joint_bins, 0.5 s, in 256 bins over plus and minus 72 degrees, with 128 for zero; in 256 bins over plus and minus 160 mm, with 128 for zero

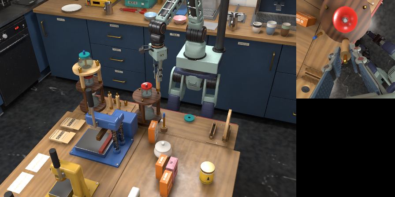R joints 4 15 -9 100 3 65 31, 480 -88 276, 0 0 -100, -69 -72 0, 20. Torso joints 422. Base. Camera 1775 402 1172, -74 -31 -60, -37 93 -3

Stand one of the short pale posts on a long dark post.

128 128 128 130 129 125 127 22 128 128 128 128
